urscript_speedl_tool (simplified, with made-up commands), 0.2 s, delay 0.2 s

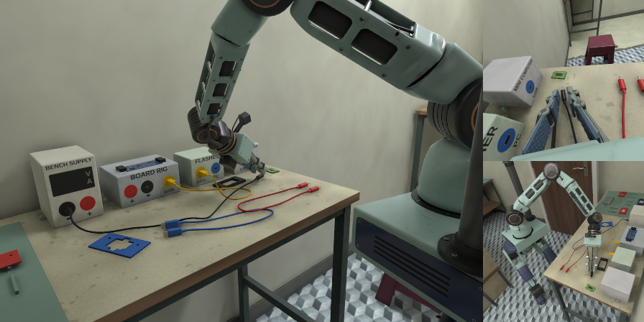R 34 299 938, 44 60 67, 84 -1 -55, 20. Camera 340, -1 28 96, 100 4 0

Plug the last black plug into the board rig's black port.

speedl(in_tool([-0.013, -0.004, 0.016, -0.02, -0.01, 0.03]), a=5)
rq_move(218)
